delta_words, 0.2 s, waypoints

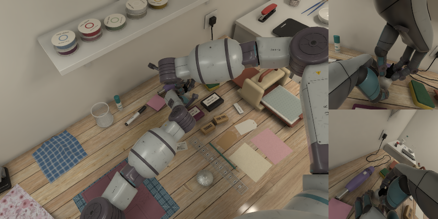R 38 865 716, -1 100 1, 68 0 73, 16, tips 17 38 152, 30 76 154, 6 72 154. L 35 926 714, 46 66 60, 80 -1 -60, 39, tips 19 -27 153, 29 -85 154, 6 -87 154. Camera 974, -5 82 57, 100 6 0

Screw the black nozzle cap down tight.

R right 0 cw 4 close 15t512531489i499481493m500489496 L right 0 tipaway 0 close 15t505469492i500522493m500512496
